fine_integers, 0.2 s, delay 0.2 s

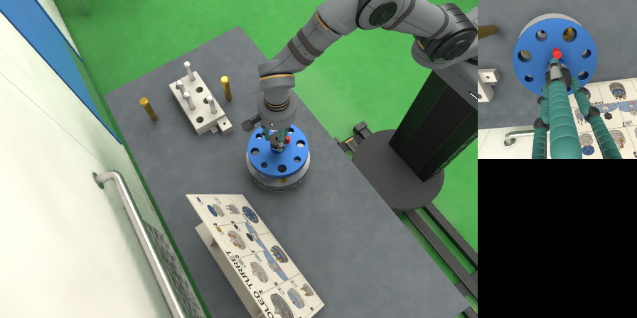R 620 -120 195, 0 0 -100, -67 74 0, 46. Base. Camera 879 301 1122, -13 -41 -90, -86 50 -11
62036,-11986,19546,-11230,29311,-10,4643,0,0,0

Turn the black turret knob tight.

62040,-11990,19563,-5321,30936,-20,3873,1,1,0
